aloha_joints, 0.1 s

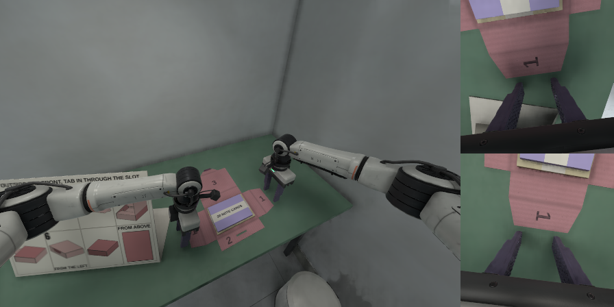R joints 73 26 -89 66 -101 78 -76, 556 -179 21, -1 0 -100, 89 46 -1, 56. L joints 66 31 -89 102 -110 98 9, 381 167 23, -12 23 -96, -89 -45 0, 50. Torso joints 404. Base. Head 0 40. Camera 156 0 583, 77 0 -64, 0 -100 0
[1.149, 0.539, -1.552, 1.774, -1.925, 1.715, 0.157, 0.39, 1.281, 0.450, -1.561, 1.156, -1.761, 1.366, -1.322, 0.44, 0.404, 0.000, 0.000, 0.000, 0.000, 0.699]

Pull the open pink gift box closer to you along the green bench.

[1.136, 0.527, -1.561, 1.753, -1.943, 1.695, 0.153, 0.39, 1.265, 0.441, -1.566, 1.144, -1.769, 1.347, -1.321, 0.39, 0.405, 0.000, 0.000, 0.000, -0.001, 0.698]
